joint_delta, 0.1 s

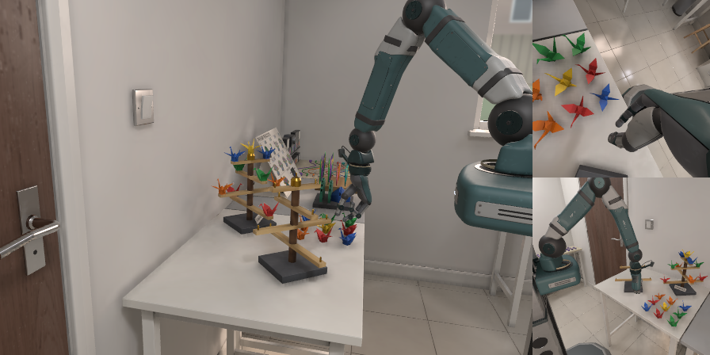R joints 21 40 122 18 123, 464 -135 117, 49 35 -80, -64 -47 -60, 6, tips 15 32 125, 16 61 125, 6 44 74. Torso joints 715. Base. Camera 108 1005 506, 47 -85 -23, -87 -49 3

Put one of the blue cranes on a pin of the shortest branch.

R516502527471664501t500500500i500501501m500500500 B500500500
